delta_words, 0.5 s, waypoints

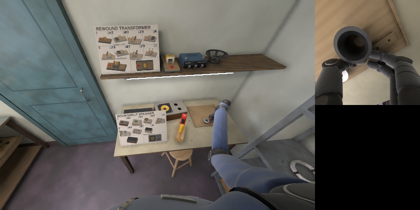R 593 953 692, 0 100 0, 83 0 -55, 1, tips 0 -13 158, 15 11 160, -15 10 160. Base. Head -5 45. Camera 1751, 0 71 70, 100 0 0

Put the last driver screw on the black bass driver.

R up 8 near 1t500500500i500500501m500500500 B500500500
